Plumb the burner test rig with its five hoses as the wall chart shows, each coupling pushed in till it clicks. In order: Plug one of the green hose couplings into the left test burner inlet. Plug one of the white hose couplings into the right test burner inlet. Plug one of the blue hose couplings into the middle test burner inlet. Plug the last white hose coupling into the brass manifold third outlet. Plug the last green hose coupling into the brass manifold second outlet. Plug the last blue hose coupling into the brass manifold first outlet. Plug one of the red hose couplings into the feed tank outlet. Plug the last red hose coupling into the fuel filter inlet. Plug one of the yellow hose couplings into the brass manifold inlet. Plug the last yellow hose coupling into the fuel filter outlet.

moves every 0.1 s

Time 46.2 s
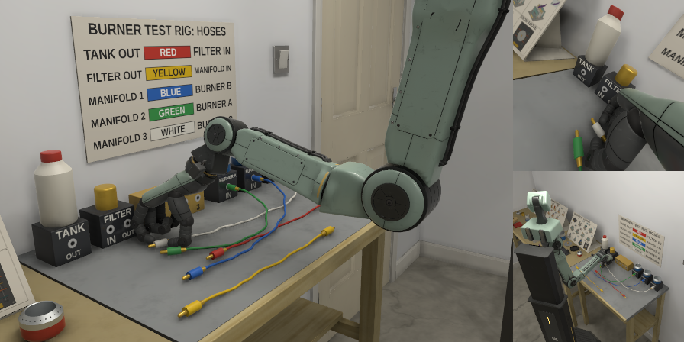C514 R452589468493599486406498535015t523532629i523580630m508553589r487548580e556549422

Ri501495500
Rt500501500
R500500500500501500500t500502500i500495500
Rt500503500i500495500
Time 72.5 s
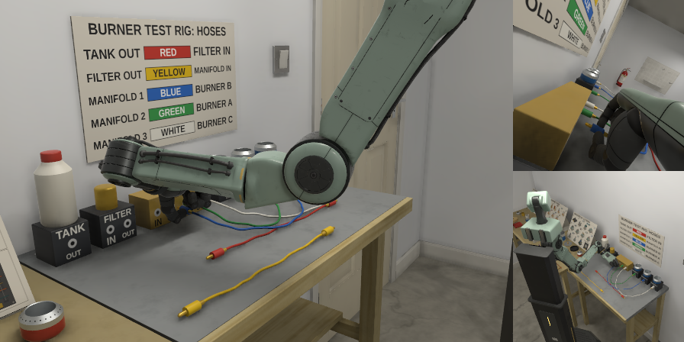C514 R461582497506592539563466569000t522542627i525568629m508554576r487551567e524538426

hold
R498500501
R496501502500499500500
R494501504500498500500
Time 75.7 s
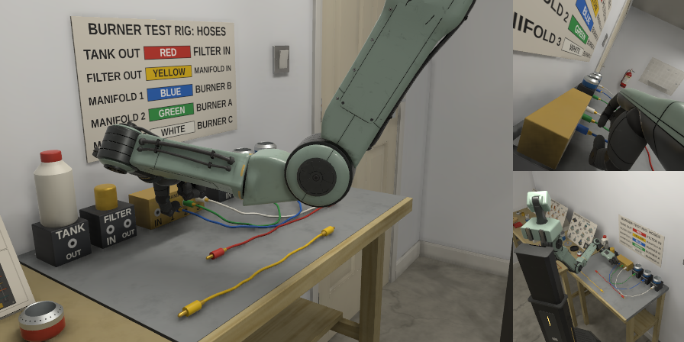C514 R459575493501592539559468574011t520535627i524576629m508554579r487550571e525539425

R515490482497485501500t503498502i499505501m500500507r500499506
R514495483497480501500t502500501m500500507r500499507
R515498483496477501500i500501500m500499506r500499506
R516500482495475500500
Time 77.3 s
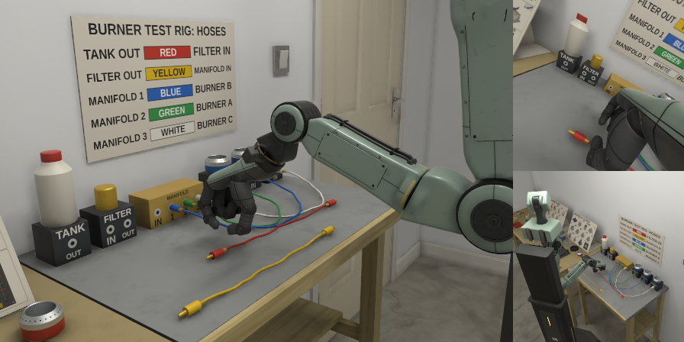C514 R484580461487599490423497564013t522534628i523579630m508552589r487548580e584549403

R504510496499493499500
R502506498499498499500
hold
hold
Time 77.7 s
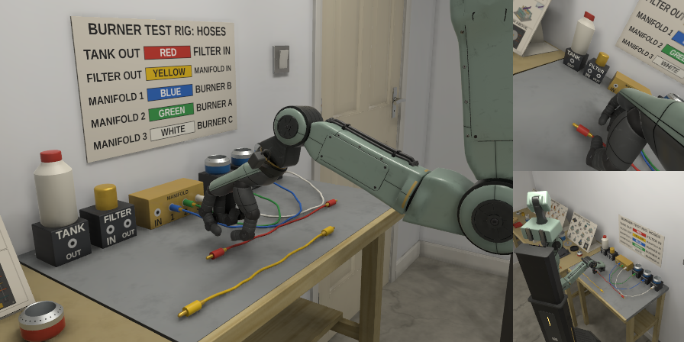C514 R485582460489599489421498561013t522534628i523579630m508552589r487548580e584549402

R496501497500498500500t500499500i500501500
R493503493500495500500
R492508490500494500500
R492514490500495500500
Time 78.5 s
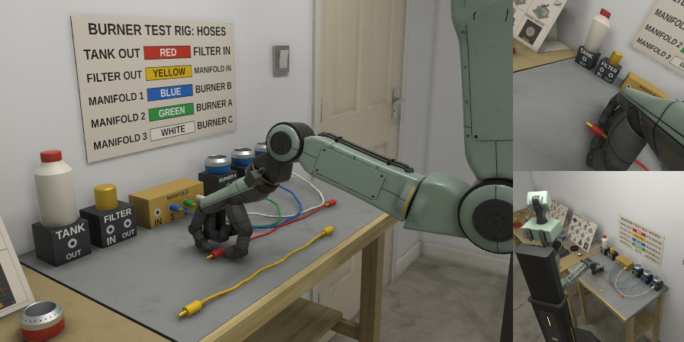C514 R481589456490599488416498554014t522533628i523580630m508552589r487548580e585549403

hold
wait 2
Rt500503500i500497500
Rt500505500i500495500
R500500500500501500500
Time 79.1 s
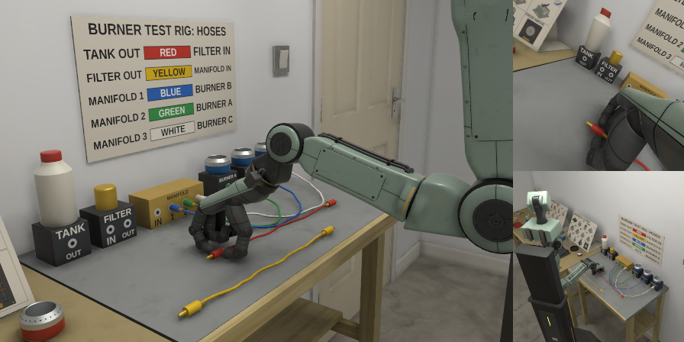C514 R481589456490599488416498554011t522535628i523578630m508552589r487548580e585549403

Ri501495500
Ri501495500
R500500500500501500500t500501500
Rt500502500i500495500
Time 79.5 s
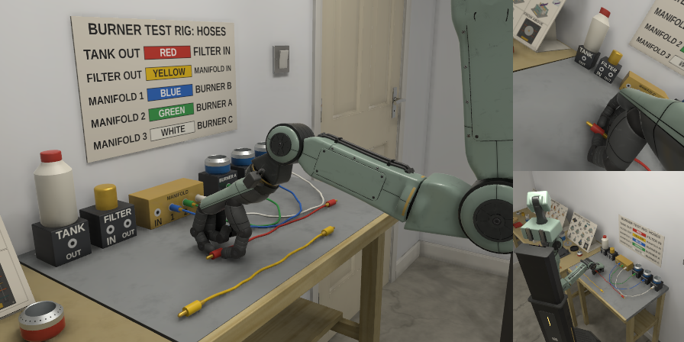C514 R481589456490599488417498555005t522538628i524572630m508552589r487548580e585549403

Rt500503500i500495500
Rt500499500i499500500
R500498500500501500500t501508496i502492496m500500499r500500498
R500491500t502518490i503484489m500500496r500500496
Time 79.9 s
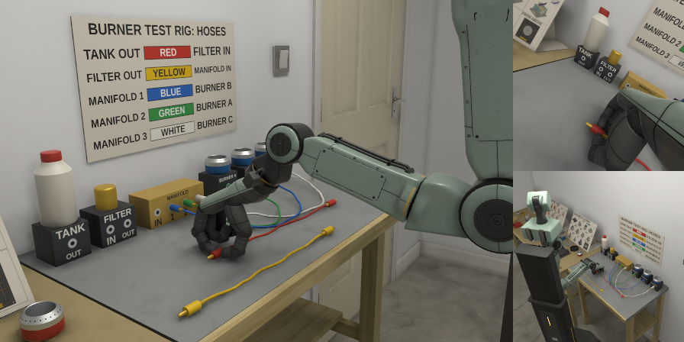C514 R481589456490599488417498556003t522539628i524569630m508552589r487549579e585549403

R499482499500502500500t503525486i505478485
R492474496499508498500m500500496r500500496
R485473493498516496500t505524487i500478486m500500496r500500497
R479479491497522496500t507523488m500500496r500500497
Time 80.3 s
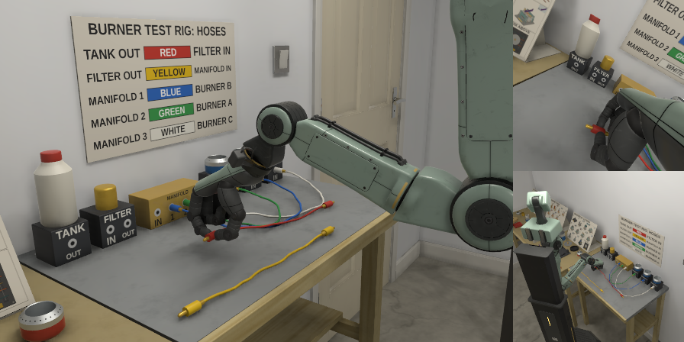C514 R478579454491599488425501566000t519542627i525568629m508553584r487549574e581550407

R476487490496526496500m500500496r500501497
R475493490495527496500t507523487m500500496r500501497
R475495490495526496500
R475497490494526497500m500500497r500501497
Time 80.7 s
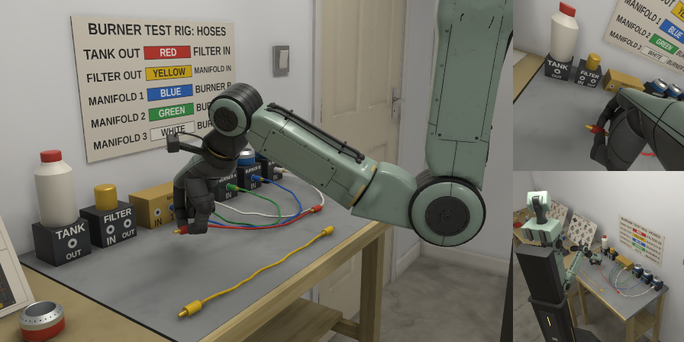C514 R467575450491598485457510590000t520542627i525568630m508553579r487550571e566550413

R475498489494526498500
R476499489493526499500m500501498r500501498
R476500490492526500500r500501498
R476502490492526501500
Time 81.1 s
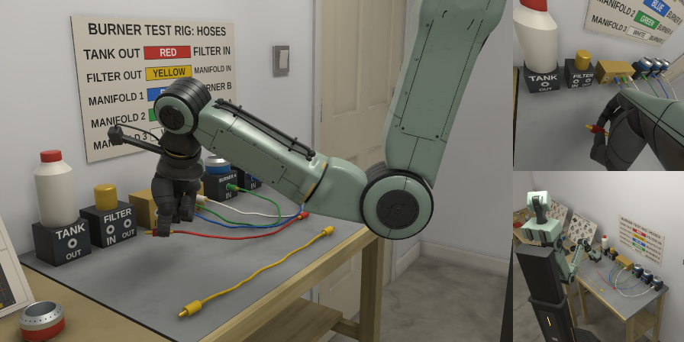C514 R456575445485597479497520598000t520542627i525568630m508553576r487551568e549548415

R476503490492527502500
R476504491492526503500
R475505491493526504500
R473506493494526504500
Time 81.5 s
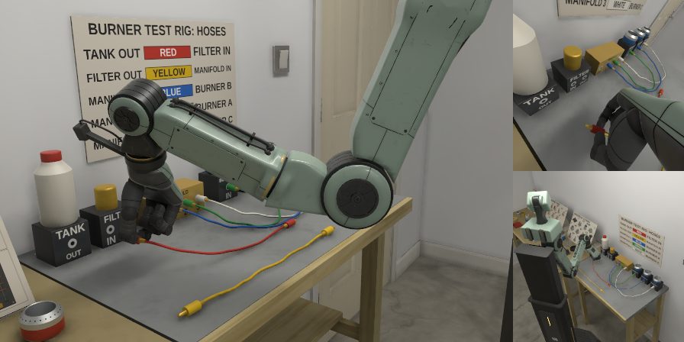C514 R445577440471593478534532588000t520542627i525568630m508554576r487551567e535544416

R471506496494524504500
R469507501496520502500
R469508506498515499500
R474506509499509497500t508524487
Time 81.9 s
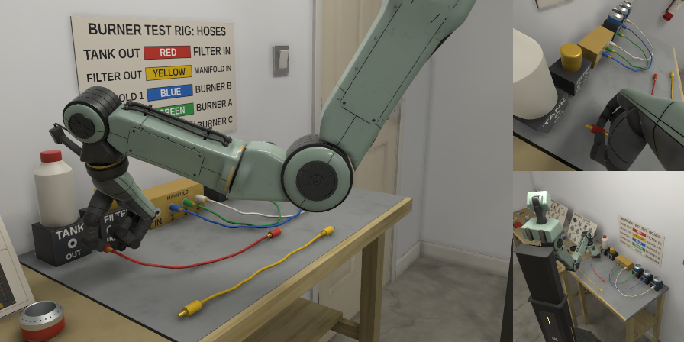C514 R431580441463591483559538572000t520542627i525568630m508554576r487551567e520537417

R480504510499504496500
R485503509500501497500
R490502507500499497500
R494501504
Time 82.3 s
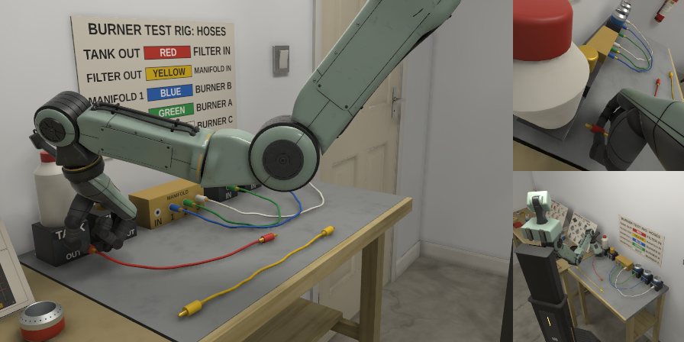C514 R424582445468593483563535569000t521542627i525568630m508554576r487551567e510530419

R496500502500500499500
R498500501
hold
hold
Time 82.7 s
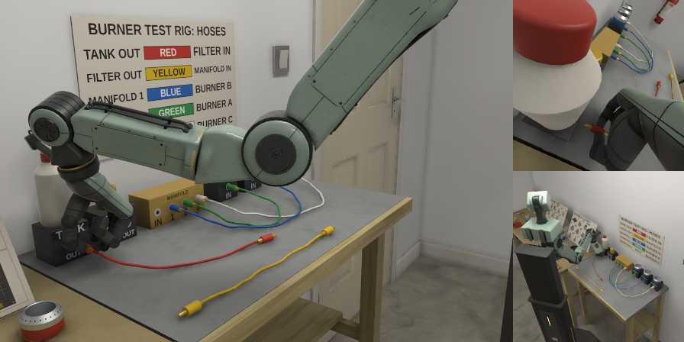C514 R423582445469593483564534569000t521542627i525568630m508554576r487551567e509529420

hold
hold
R500501500e501497500
Re502493500
Re502489500
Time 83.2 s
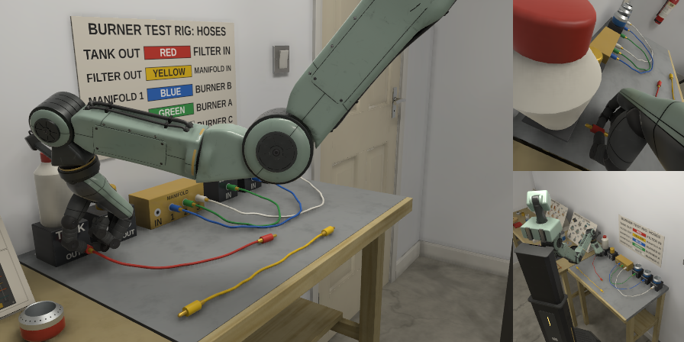C514 R423582445468593483564534569000t521542627i525568630m508554576r487551567e509528420

Re502486500
Re502483500
Re502482500
Re501482500
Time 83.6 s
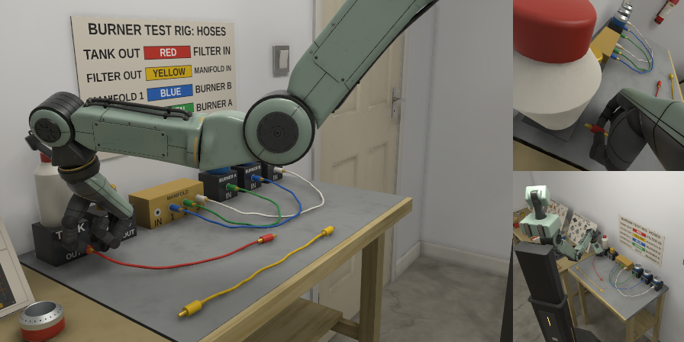C514 R423582445469593483564534569000t521542627i525568630m508554576r487551567e509520420

Re501483500
Re501485500
R500499500e500487500
Re500491500
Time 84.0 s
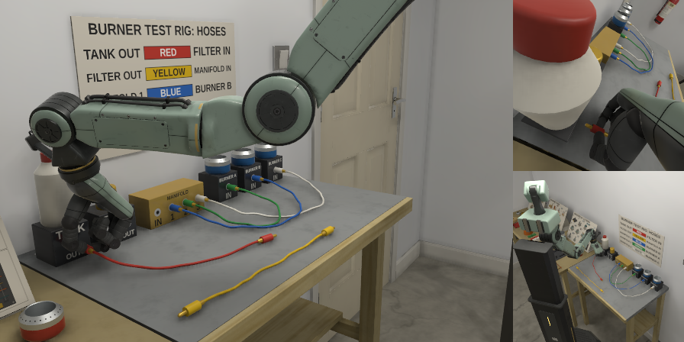C514 R423582445468593483564534569000t521542627i525568630m508554576r487551567e509514420

hold
Rt508523487
hold
hold
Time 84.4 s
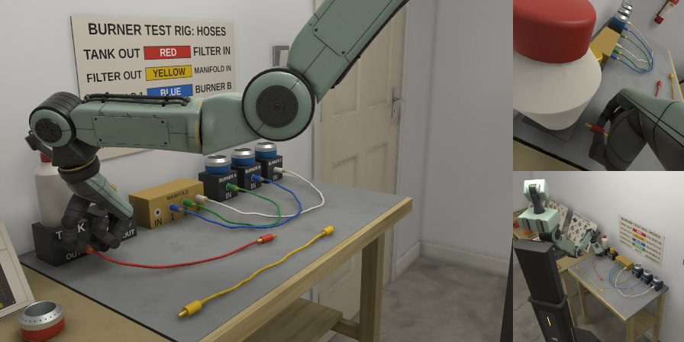C514 R423582445468593483564534569000t523542627i525568630m508554576r487551567e509513420

R499499502
R496500504499501499500
R493500505499501498500
R492500506499501498500
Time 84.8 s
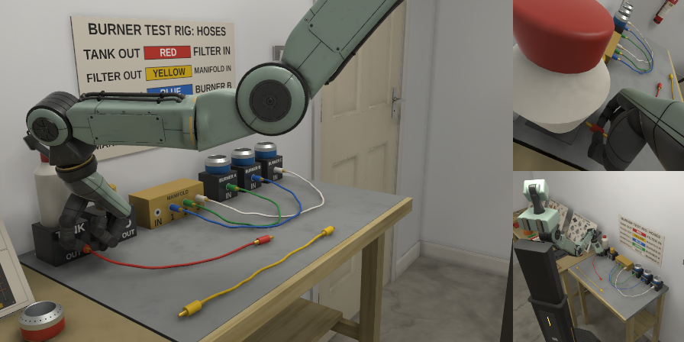C514 R421582447470594483565534568000t524542628i525568630m508554576r487551567e506510421

R493500506
R494499505
R494498504
R494499505500500501500
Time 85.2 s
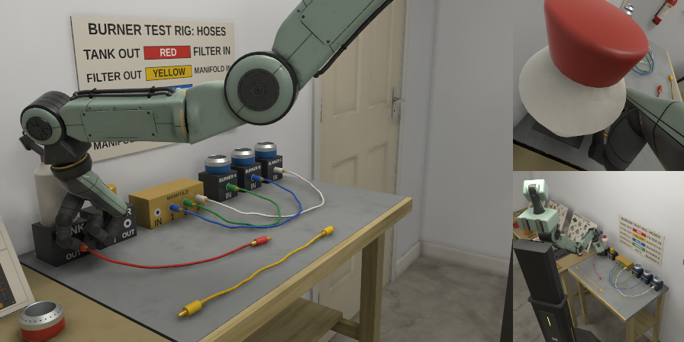C514 R420582448471594482566533568000t523542627i525568630m508554576r487551567e503507422

hold
R494499504
hold
hold
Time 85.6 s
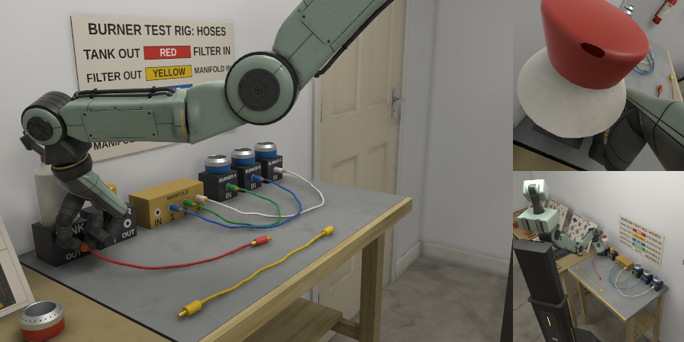C514 R419583448470594482565534568000t522542627i525568630m508554576r487551567e503507422

R496499502
R499499500
R504499497
R508499494
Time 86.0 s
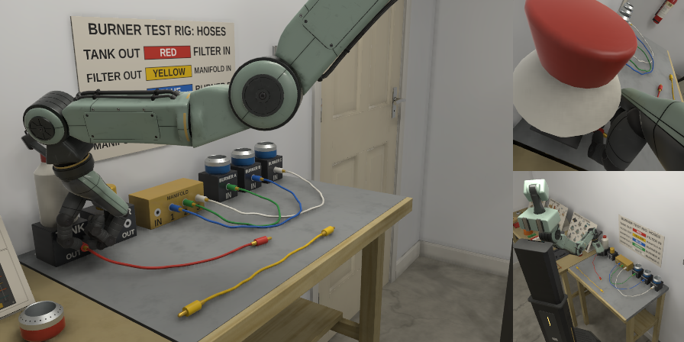C514 R421582447470594482565534568000t524542627i525568630m508554576r487551567e505509422

R509499493
R506499494500499500500
R503499497
hold
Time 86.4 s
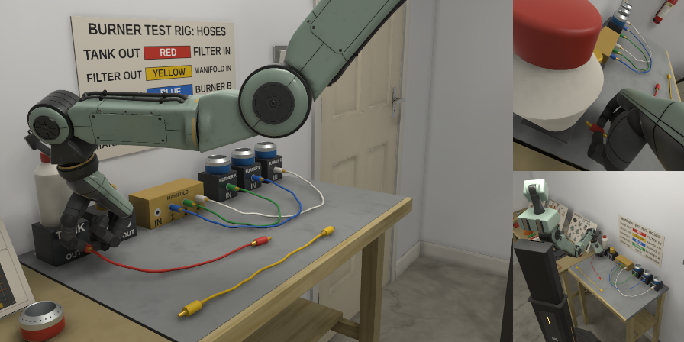C514 R423582445470594482565534568000t524542627i525568630m508554576r487551567e508512420

Rt505523488i505477484
hold
hold
R499500501500499500500
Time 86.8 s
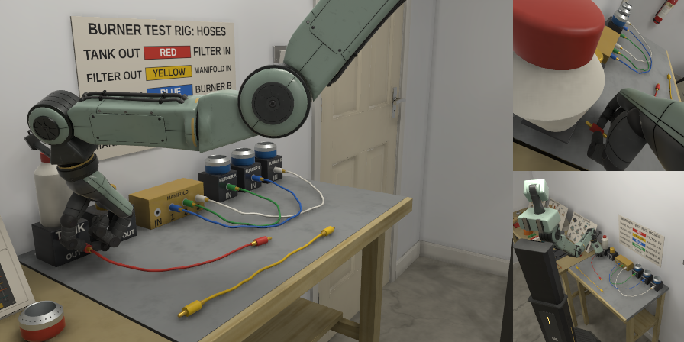C514 R423582445470594482565534568000t524542628i525567630m508554576r487551567e508512420

R497501502500497501500
R494501503501495501500
R492501505501495501500
R492500505500497501500
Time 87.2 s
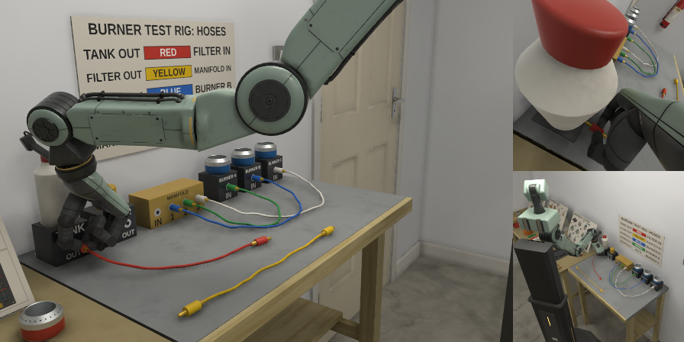C514 R420583447470594481560534572000t525542628i525567630m508554576r487551567e507511421

R493500505500499501500
R495500504
R497500503
R498500503
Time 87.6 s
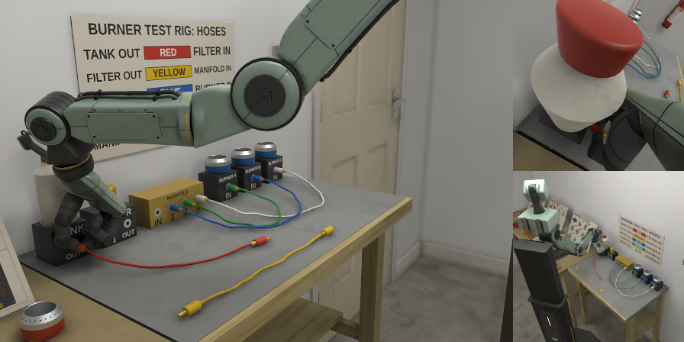C514 R418582448470593481559534573000t524542628i525567630m508554576r487551567e505509422

hold
R498500502
hold
R498500502t504523488
R497500503500502499500
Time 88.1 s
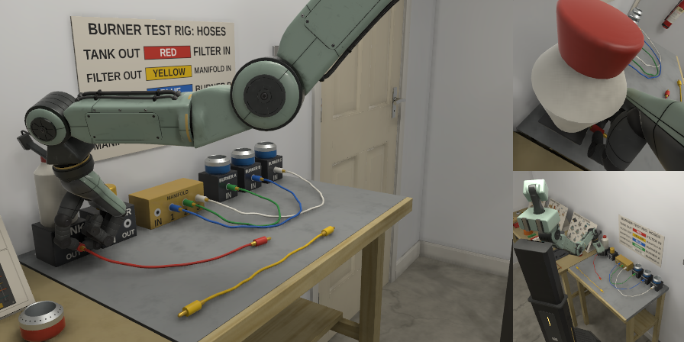C514 R418582448470593481559534573000t524542628i525567630m508554576r487551567e505509422

R495500504499504499500
R494499505499505499500
R494500505499505498500
R493499505499504499500
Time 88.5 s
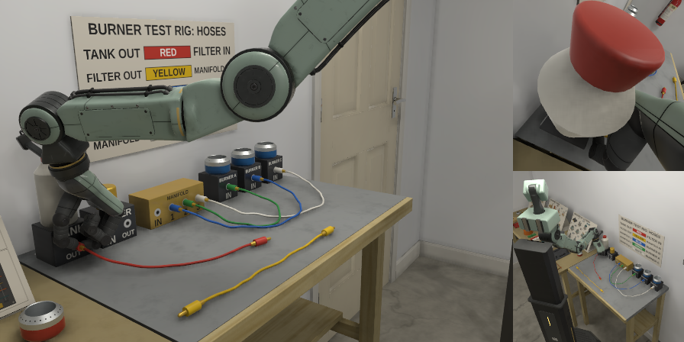C514 R417583449471594482564534569000t522542627i525568630m508554576r487551567e501505423

R493499506499503500500
R491499507
R491499508
R492499507500500500500t505524486
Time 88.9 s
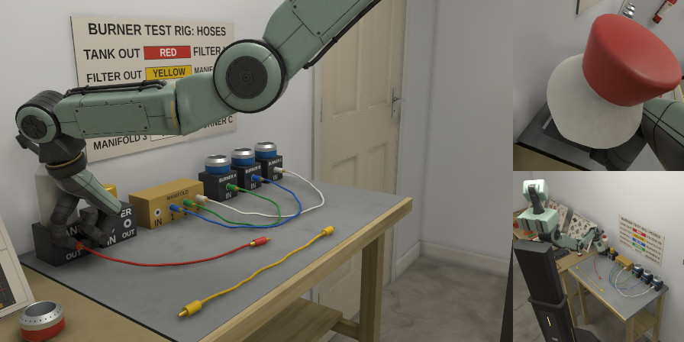C514 R416582450470594482566534567000t521542627i525568630m508554576r487551567e499503424

hold
R494499504
hold
Rt505518491i504482489
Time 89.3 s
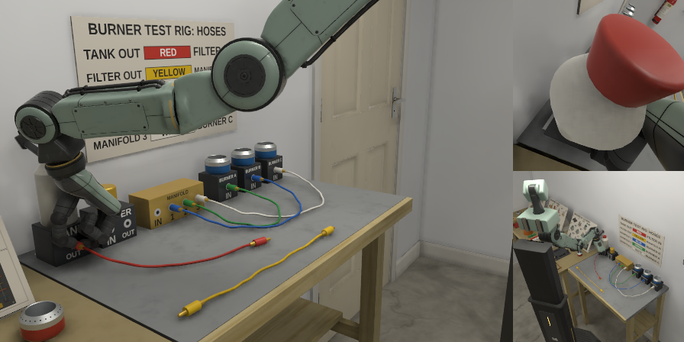C514 R416582450471594482566534567000t520542627i524568630m508554576r487551567e498503424

R497499502t501506497i501493497
R500499500t500499500i500499500
R500500500i500500499
R501499499t500499499i500500499
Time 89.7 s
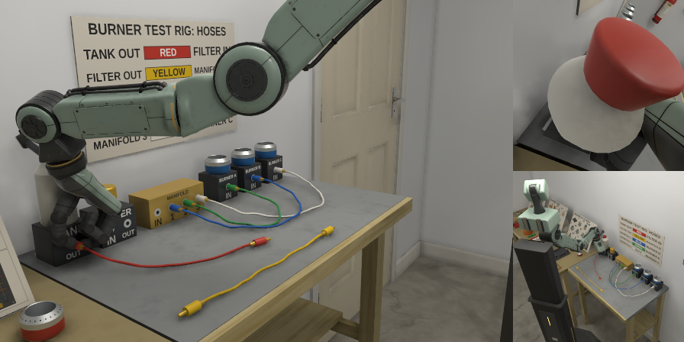C514 R416582450470594482566534567002t519540628i524569631m508554576r487551567e500504423

R506494497i500501499
R513488496500499500500t501498500i500502500
R521485497501496499500t501493501i499509499m500499504r500499504
R527485499501493499500t502490503i499511500m500500507r500497507
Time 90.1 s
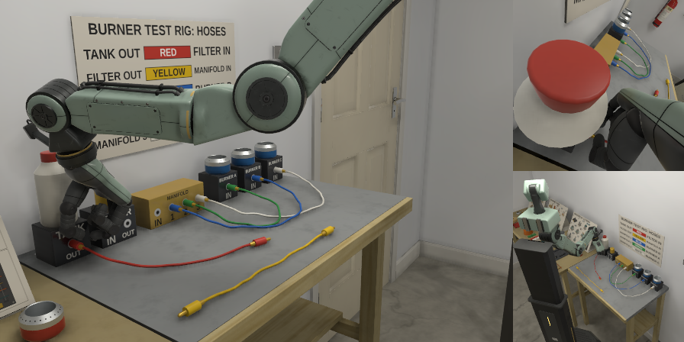C514 R423577449472594482564533570008t520536628i524575630m508553578r487550569e506510422

R529487501501490499500t502492502i499509500m500500507r500498509
R534491505503485498500t501497500m500500507r500499507
R539494509504480498500t501500499m499499506r500500505
R541497510504477498500m499499505r500500503
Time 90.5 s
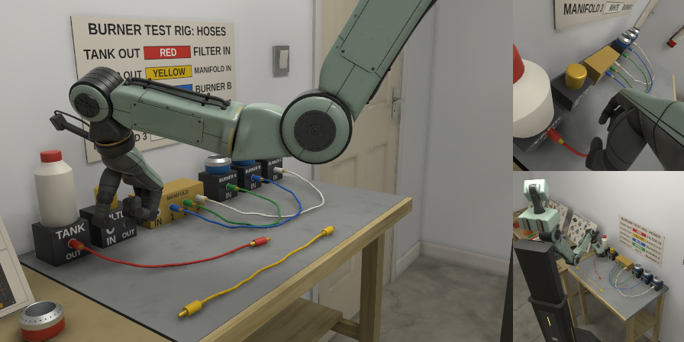C514 R439573452478595479544528585016t522531628i523581630m508552587r487549578e523521420

R540499511505476498500r500500502
R538501512506476499500
R537502513505476500500
R537503512505475500500
